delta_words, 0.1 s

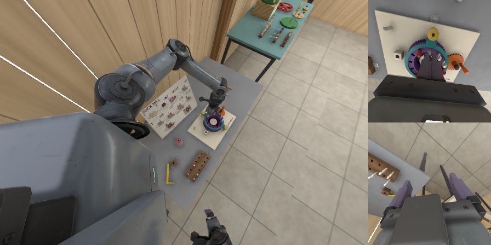R 126 734 -234, 0 100 0, 17 0 -98, 94. L 190 821 407, 0 100 1, 60 -1 80, 5. Base. Head 80 68. Camera 954, 0 93 37, 100 0 0

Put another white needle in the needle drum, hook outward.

R right 0 L down 15 tipaway 0 close 5 B500500500 E500500
